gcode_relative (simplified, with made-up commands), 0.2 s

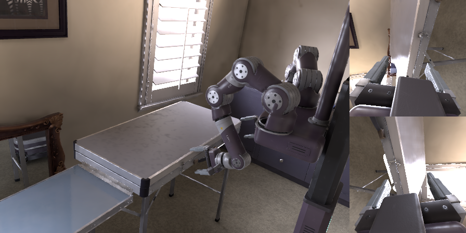R 356 -362 894, 91 6 -40, 40 2 92, 94. L 360 167 893, 91 -4 -41, -41 4 -91, 94. Base. Camera -201 1243 1580, 51 -78 -37, -81 -58 11

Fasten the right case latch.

T2 G91 G1 X0.9 Y1.3 Z-0.5
